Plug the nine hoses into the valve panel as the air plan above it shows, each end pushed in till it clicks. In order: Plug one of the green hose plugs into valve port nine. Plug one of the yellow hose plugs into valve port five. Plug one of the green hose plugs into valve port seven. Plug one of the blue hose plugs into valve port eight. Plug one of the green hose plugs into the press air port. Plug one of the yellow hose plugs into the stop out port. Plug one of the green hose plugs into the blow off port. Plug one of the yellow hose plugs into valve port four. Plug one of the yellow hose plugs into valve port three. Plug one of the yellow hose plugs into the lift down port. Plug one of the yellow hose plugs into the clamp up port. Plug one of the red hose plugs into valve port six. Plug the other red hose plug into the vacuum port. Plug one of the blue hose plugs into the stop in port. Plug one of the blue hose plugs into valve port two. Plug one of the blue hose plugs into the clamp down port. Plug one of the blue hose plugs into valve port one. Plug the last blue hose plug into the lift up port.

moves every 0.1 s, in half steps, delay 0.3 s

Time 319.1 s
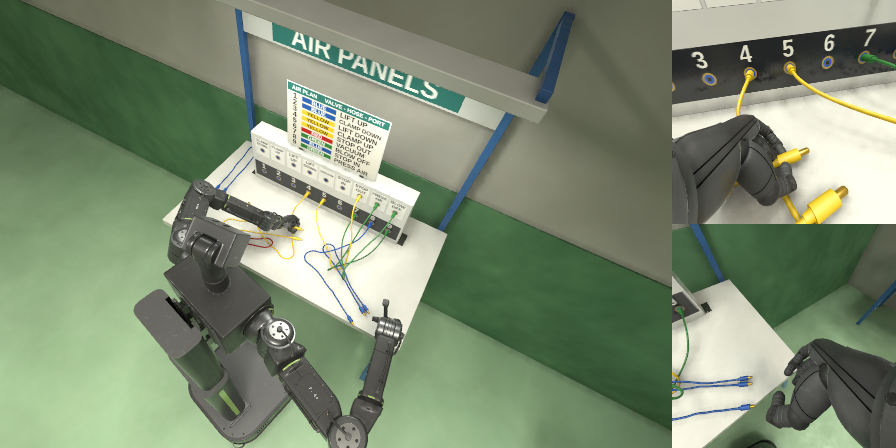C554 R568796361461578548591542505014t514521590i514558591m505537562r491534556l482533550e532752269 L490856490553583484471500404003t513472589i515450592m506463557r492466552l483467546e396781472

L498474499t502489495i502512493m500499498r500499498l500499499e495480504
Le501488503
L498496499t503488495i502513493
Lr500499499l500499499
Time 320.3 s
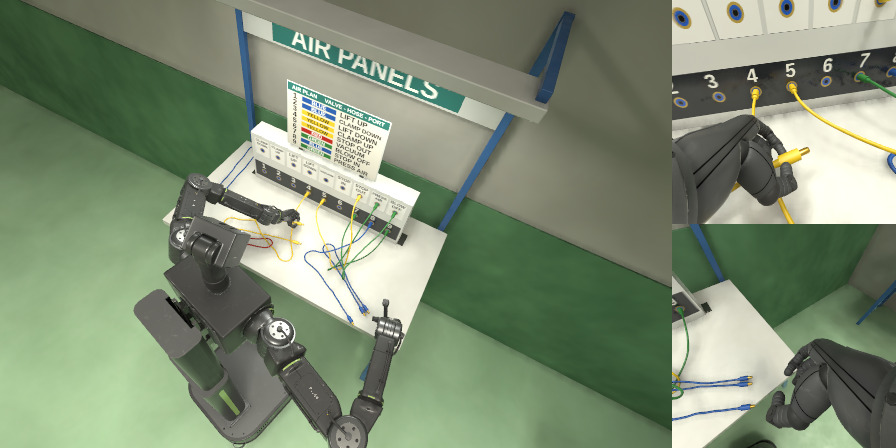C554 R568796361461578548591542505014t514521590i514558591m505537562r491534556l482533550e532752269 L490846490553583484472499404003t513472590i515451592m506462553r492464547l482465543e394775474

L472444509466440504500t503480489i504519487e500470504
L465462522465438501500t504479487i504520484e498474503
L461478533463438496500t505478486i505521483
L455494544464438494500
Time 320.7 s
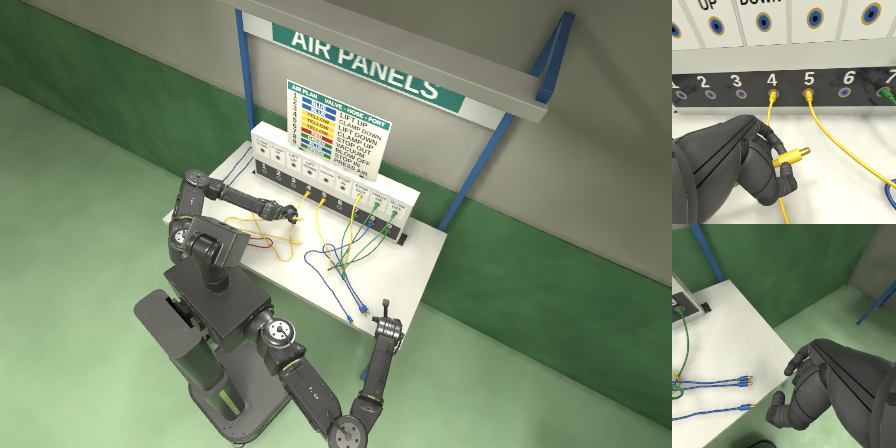C554 R568796361461578548591542505014t514521590i514558591m505537562r491534556l482533550e532752269 L489835490555582486497486401003t513472590i516451592m506462553r492464547l482465543e393770474

L453506551465438489500
L452516558466438488500
L452524565468438484500
L455530571470438481500
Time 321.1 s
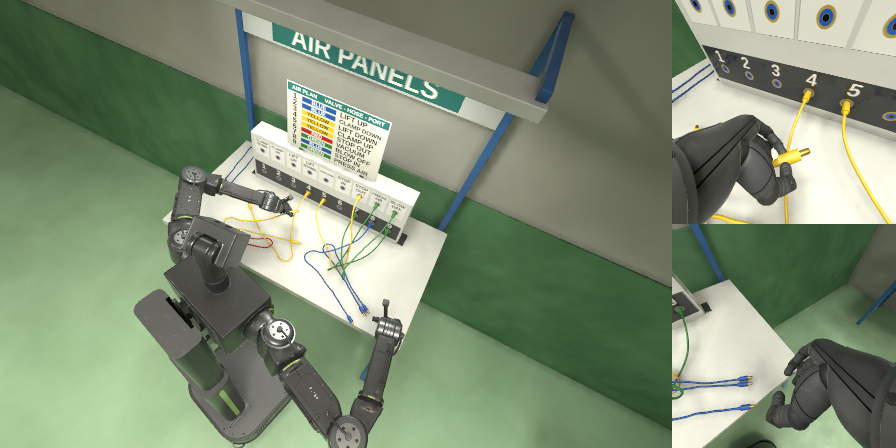C554 R568796361461578548591542505014t514521590i514558591m505537562r491534556l482533550e532752269 L483831495561579490531465411003t513472590i515451592m506462553r492464547l482465543e391767474

L460534576473438478500
L469536579476442477500e507514499
L483532580482450479500
L498526577488462484500
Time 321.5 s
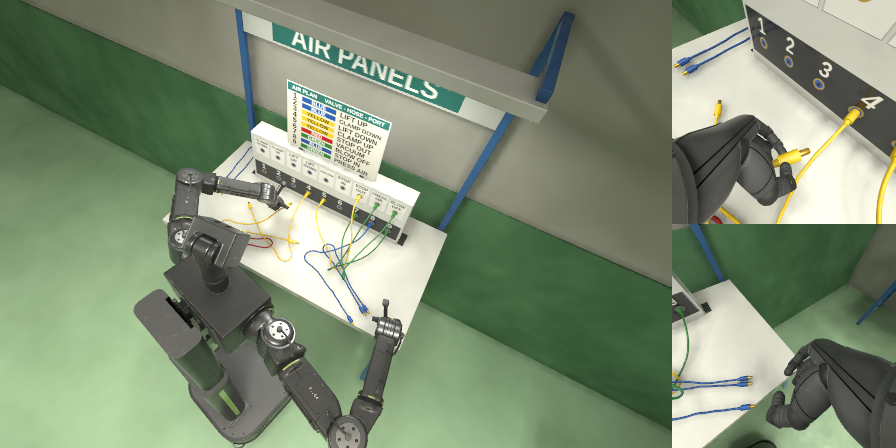C554 R568796361461578548591542505014t514521590i514558591m505537562r491534556l482533550e532752269 L475834506569572499555446436003t513472590i515451592m506462553r492464547l482465543e388769474

L512516573494476490500
L523510566
L526506556
L522504542500498500500
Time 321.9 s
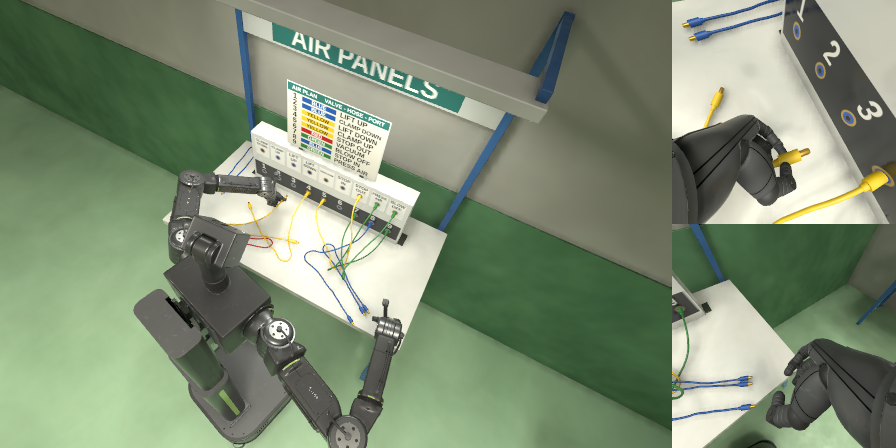C554 R568796361461578548591542505014t514521590i514558591m505537562r491534556l482533550e532752269 L472840520576563513563432462003t513472590i515451592m506462553r492464547l482465543e390771474

L514502528
hold
Li505521484
L500498500t504483490i504518488m500500499r499499499
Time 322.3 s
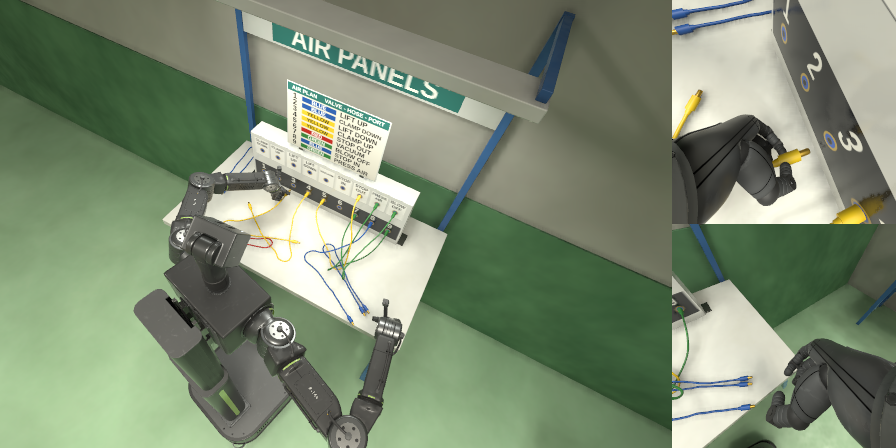C554 R568796361461578548591542505014t514521590i514558591m505537562r491534556l482533550e532752269 L476841530577562516563430467003t513472590i515451592m506462553r492464547l482465543e399774474

Lt504487494i503514492l500500499
L500498500t503489495i502512493
hold
L499496502l500500501
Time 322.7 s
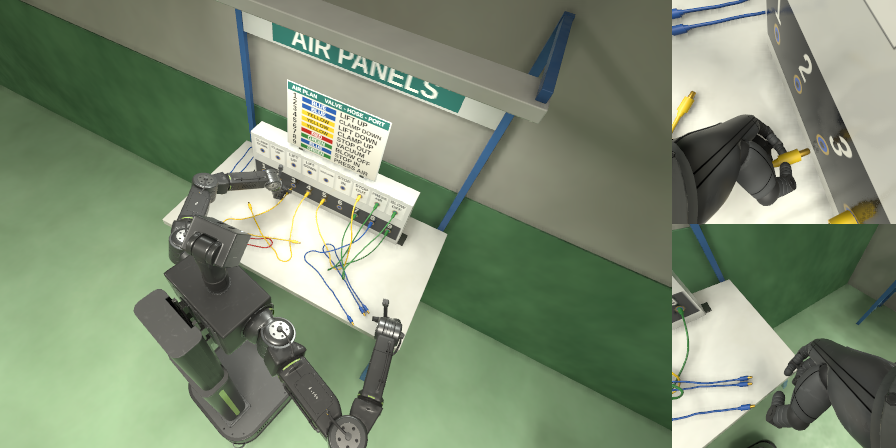C554 R568796361461578548591542505014t514521590i514558591m505537562r491534556l482533550e532752269 L477842532577562516564430467003t512472590i515451592m506462552r492464547l482465543e401774474

L500494504
L501492510i494509495m500500501r500500501
L503492511
L502494513
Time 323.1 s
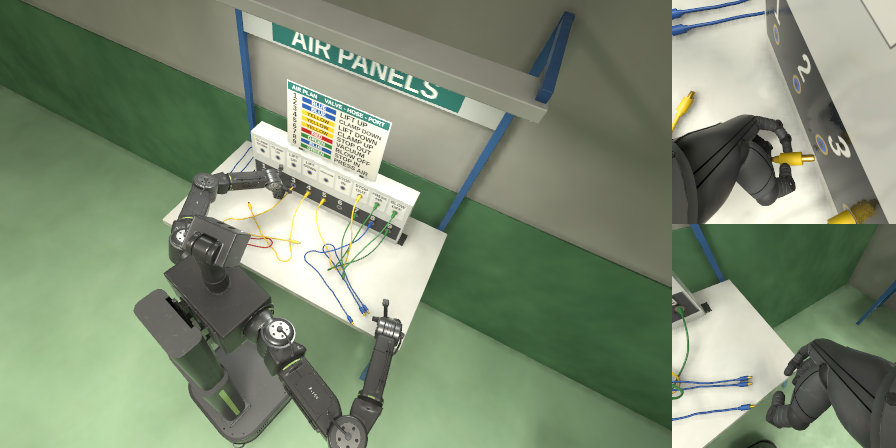C554 R568796361461578548591542505014t514521590i514558591m505537562r491534556l482533550e532752269 L477842532577562516564430467002t511472590i523453592m506462552r491463546l481465542e401774474

L503494511t505488494i501512493
L503496511
L503498511
L505498512
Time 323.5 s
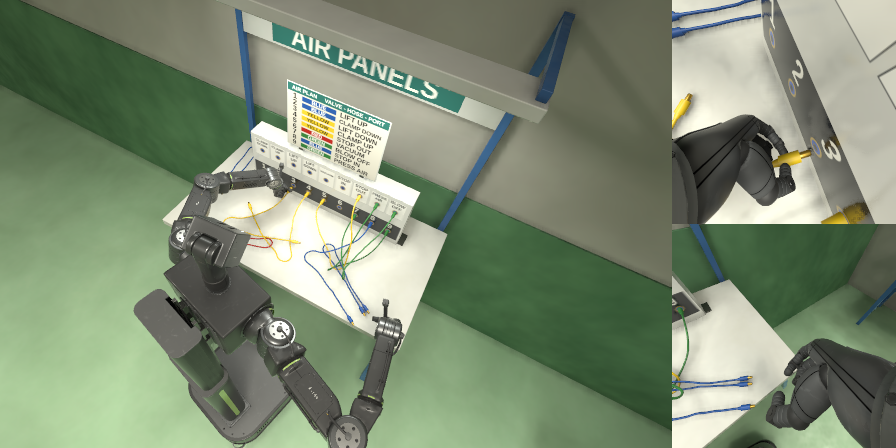C554 R568796361461578548591542505014t514521590i514558591m505537562r491534556l482533550e532752269 L478841534577562516564430467003t512472591i516451593m506462553r491464547l481465543e403774474

hold
hold
Lt503486493i503514491
L500498500t503484492i503516490
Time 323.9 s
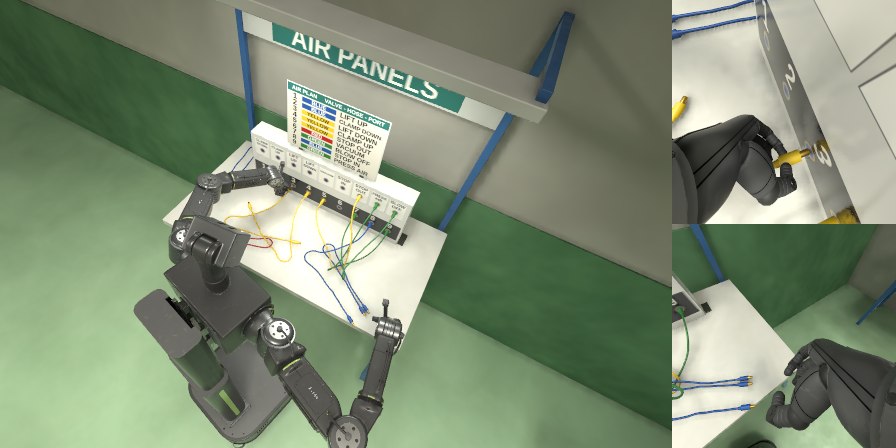C554 R568796361461578548591542505014t514521590i514558591m505537562r491534556l482533550e532752269 L479840536577562516564430467003t513472590i515451593m506462553r491463547l481465543e405775474

Lt504482490i504518488
Lt504480488i504520485
Lt504479487i504521484
Lt505477485i505522482
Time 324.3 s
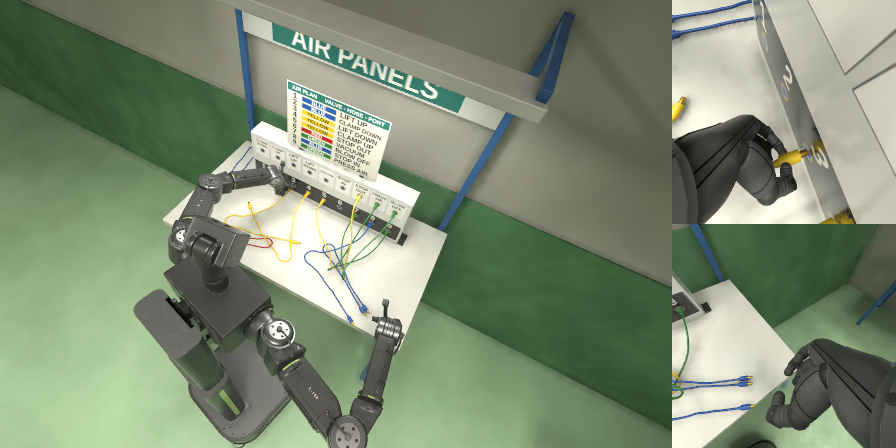C554 R568796361461578548591542505014t514521590i514558591m505537562r491534556l482533550e532752269 L479840537576562516564430467003t513472590i515451593m506462553r491464547l481465543e406775474

L500498500
L501498503
L503498504
L504496505
L503496506
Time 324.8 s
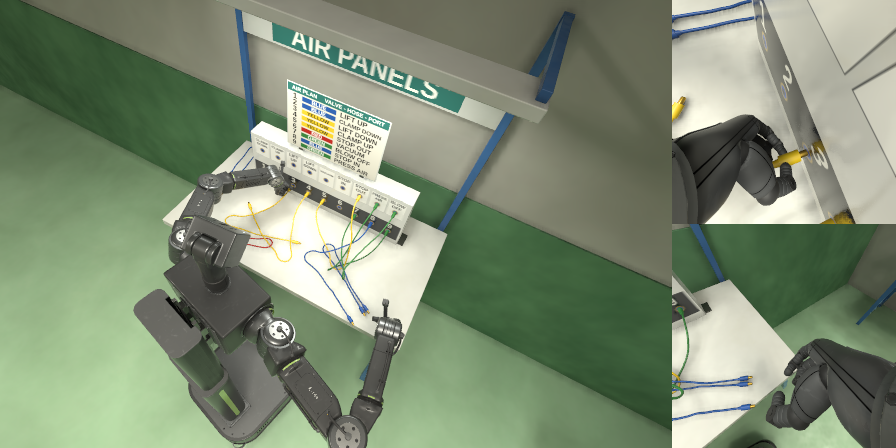C554 R568796361461578548591542505014t514521590i514558591m505537562r491534556l482533550e532752269 L479840537576562516564430467003t512472590i515451593m506462553r491464547l481465543e406775474

L505496507
L505498507501500498500
hold
hold
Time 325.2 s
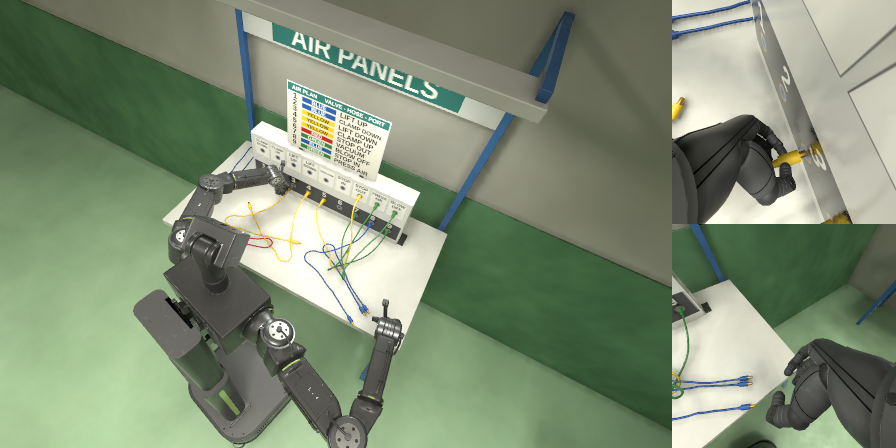C554 R568796361461578548591542505014t514521590i514558591m505537562r491534556l482533550e532752269 L479840538576562516564430467003t512472590i515451593m506462553r491464547l481465543e407775474

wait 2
L502498501t503486493i503514492
L501498498t500499500i500502500
L499498493t500501500i500499500
L496500486t501502500i500499500
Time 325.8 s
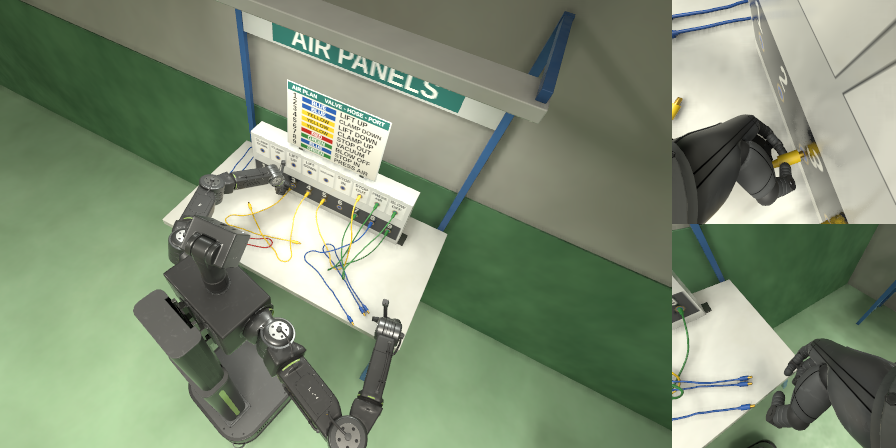C554 R568796361461578548591542505014t514521590i514558591m505537562r491534556l482533550e532752269 L479840538577562516563430467003t512472590i515451593m506462553r491464547l481465543e408775474

L493500480t501502499i500498499
L491500479t500503499i500498499
L491500483t499504500i499497499
Lt500502500i500497499
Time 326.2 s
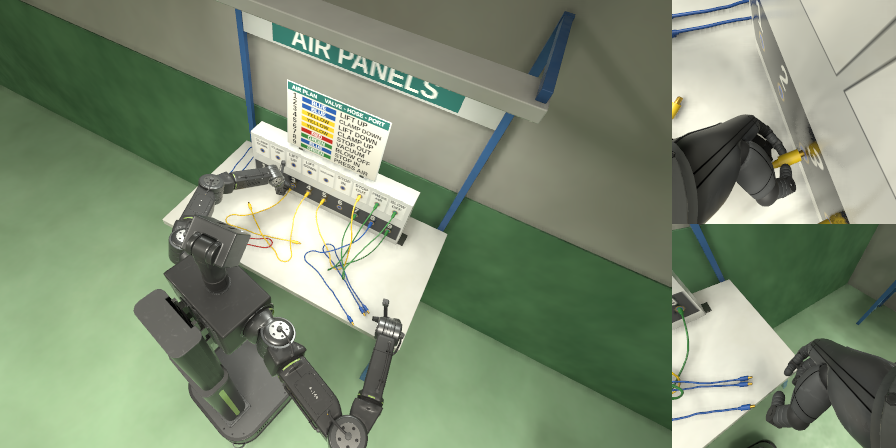C554 R568796361461578548591542505014t514521590i514558591m505537562r491534556l482533550e532752269 L480840537577562517563430467005t512473591i515449593m506462553r491464547l481465543e407775474

L497500496t501500501m500501502r500500501l500500501
Lt503498500i501504499m500501510r500503508l501503507
Lt502496501
Lt501495500i500505500
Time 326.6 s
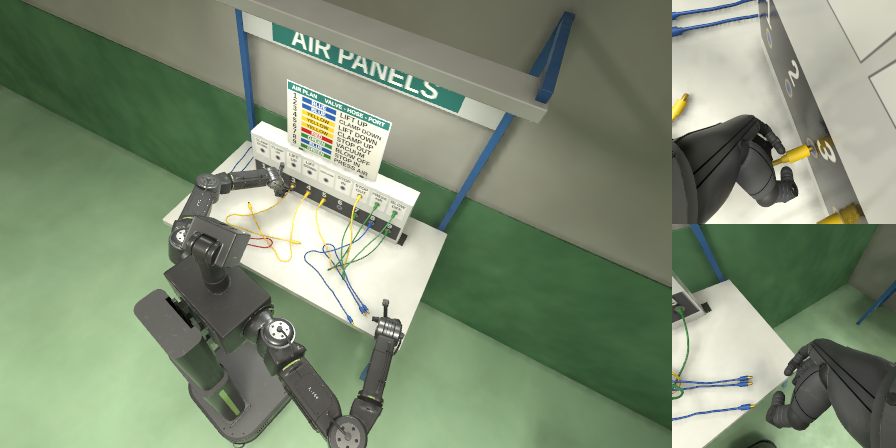C554 R568796361461578548591542505014t514521590i514558591m505537562r491534556l482533550e532752269 L479841535577562517563430467011t512477590i514445592m506462553r491464547l481465543e404775474

Li500505500
hold
Li500500499
Lt501500499i501504498
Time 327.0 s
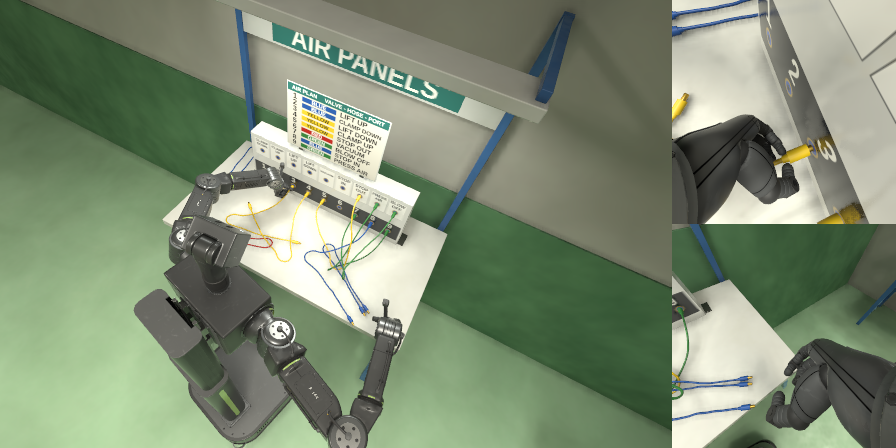C554 R568796361461578548591542505014t514521590i514558591m505537562r491534556l482533550e532752269 L479841535577562516563430467004t514473591i515449591m506463562r491467555l482468550e404775474

Lt501493495i502510494m500500498r500499498l501499498
Lt502486491i503516490m500500497r500500497
Lt502482490i504518489
Lm500500497r500500498l500500498
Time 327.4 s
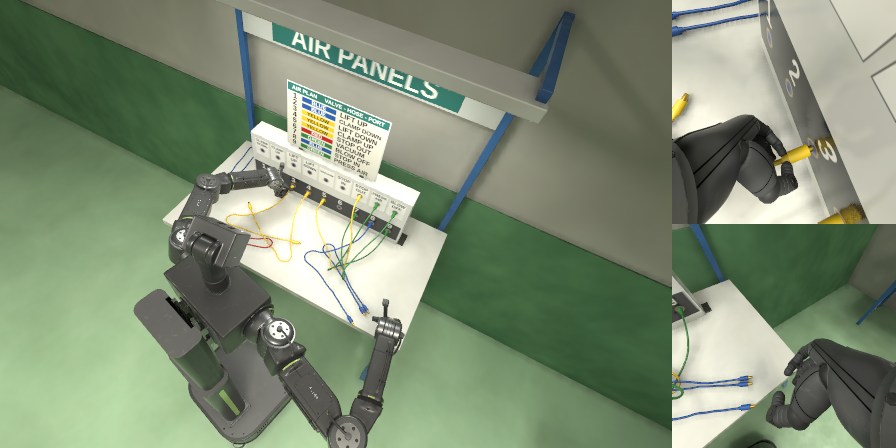C554 R568796361461578548591542505014t514521590i514558591m505537562r491534556l482533550e532752269 L478841535577562516563430467002t514472591i515450592m506463563r491466555l482468550e404775474

L503498502i504518488r500500498e511494501
L506498506m500500497r500500498l500500498
L509498509r500500498l501499498
L510498515
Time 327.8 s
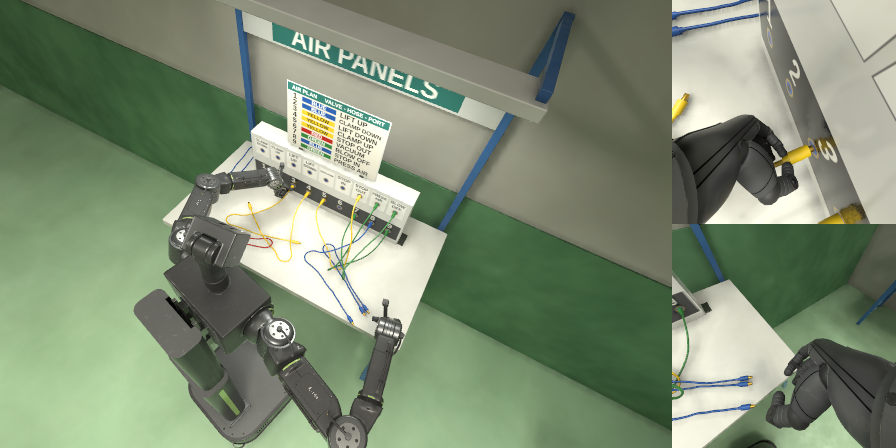C554 R568796361461578548591542505014t514521590i514558591m505537562r491534556l482533550e532752269 L478841535577562516563430467002t514472591i515452592m506463559r491466552l482467547e404775474

L510496519t503484490i504517489m500500498r500499498l500499498
L511494522
hold
L510494519m500500498r500499499l500499499
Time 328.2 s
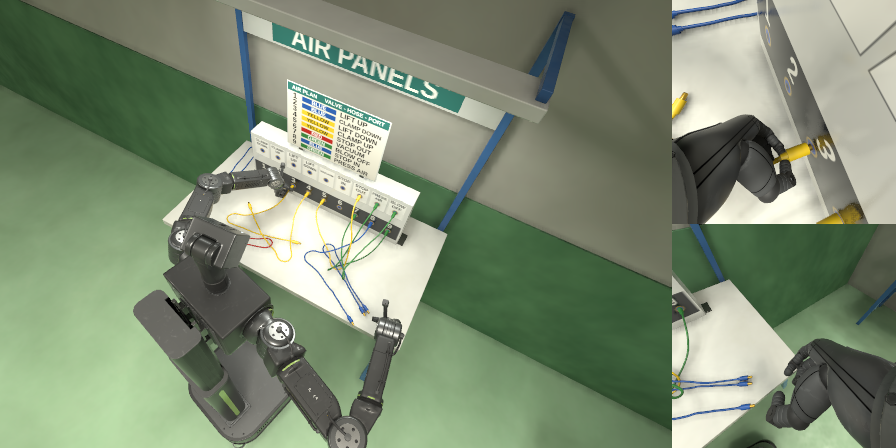C554 R568796361461578548591542505014t514521590i514558591m505537562r491534556l482533550e532753269 L479841535577562516564430467000t514469589i516455591m506463556r491466549l482466545e406775474

hold
hold
hold
hold
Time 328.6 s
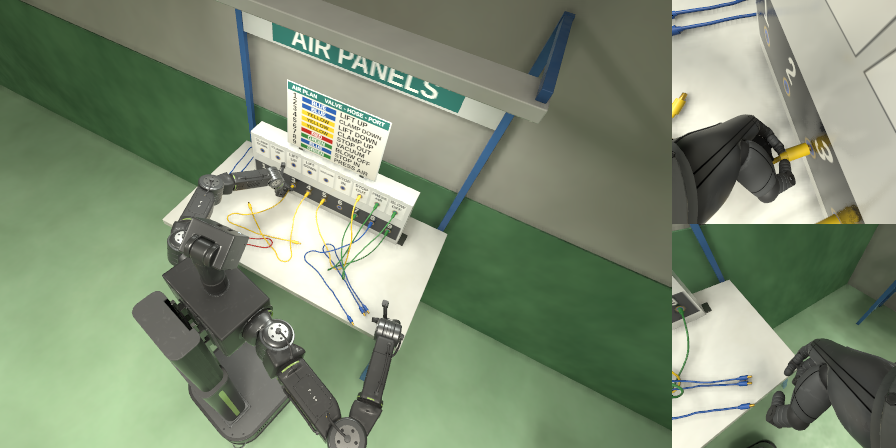C554 R568796360461578548591542506014t514521590i514558591m505537562r491534556l482533550e532753269 L479841535576562516564430467000t514468589i516454591m506463555r491465548l482465544e407775474

L499492506t503487492i503515491
L493490501t502496498i501505496m500500503r500501502l501502502
L488486500t501507501i499492500m500500505r500502506l501502505
L484482500t500511501i498488500m500500505r500501504l501502506
